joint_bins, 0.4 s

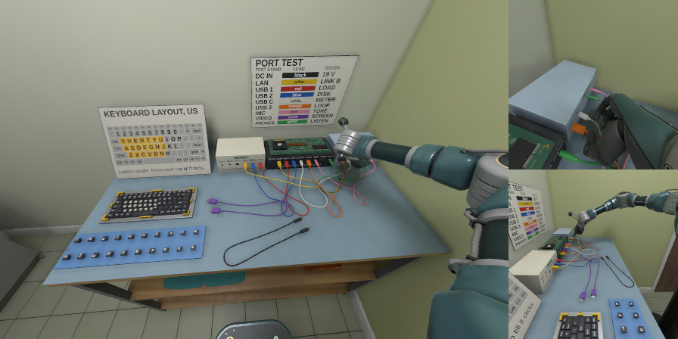R joints 97 55 -120 80 -130 69 -39, 653 -449 76, 45 -1 -89, -2 -100 0, 12, tips 17 29 107, 18 66 108, 7 44 67, -10 42 59, -22 41 53. Torso joints 670. Base. Head -4 45. Camera 135 -10 574, 70 -5 -71, -7 -100 0

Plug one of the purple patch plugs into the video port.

132 139 128 143 121 129 132 29 128 128 128 128 128 128 128 127 132 128 128 130 128 127 131 128 128 128 128 128 128
